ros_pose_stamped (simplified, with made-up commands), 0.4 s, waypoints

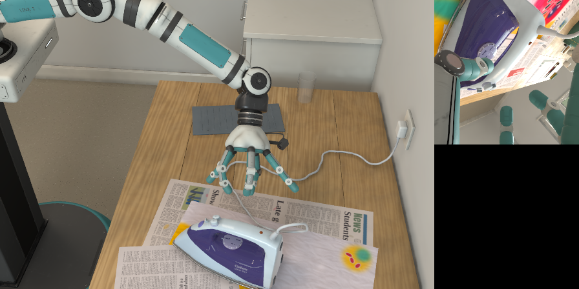R 756 -264 960, -2 -71 -70, -40 -64 66, 60, tips 0 -38 146, 112 -37 130, 22 31 147, -22 31 147, -113 -37 129. Camera 788 -1098 1833, -8 75 -66, 99 11 -1
pose: {position: {x: 0.7559, y: -0.2641, z: 0.9598}, orientation: {x: 0.902, y: -0.194, z: 0.070, w: 0.379}}
gripper: {position: 0.0600}
thumb: {thumb_x: 0.0000, thumb_y: -0.0379, thumb_z: 0.1463}
index: {index_x: 0.1120, index_y: -0.0366, index_z: 0.1299}
middle: {middle_x: 0.0224, middle_y: 0.0308, middle_z: 0.1467}
ring: {ring_x: -0.0224, ring_y: 0.0308, ring_z: 0.1467}
little: {little_x: -0.1130, little_y: -0.0367, little_z: 0.1290}

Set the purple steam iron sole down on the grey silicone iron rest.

pose: {position: {x: 0.7525, y: -0.3206, z: 0.9071}, orientation: {x: 0.901, y: -0.196, z: 0.073, w: 0.380}}
gripper: {position: 0.0603}
thumb: {thumb_x: 0.0000, thumb_y: -0.0382, thumb_z: 0.1464}
index: {index_x: 0.1131, index_y: -0.0366, index_z: 0.1288}
middle: {middle_x: 0.0225, middle_y: 0.0311, middle_z: 0.1464}
ring: {ring_x: -0.0225, ring_y: 0.0311, ring_z: 0.1464}
little: {little_x: -0.1140, little_y: -0.0370, little_z: 0.1278}
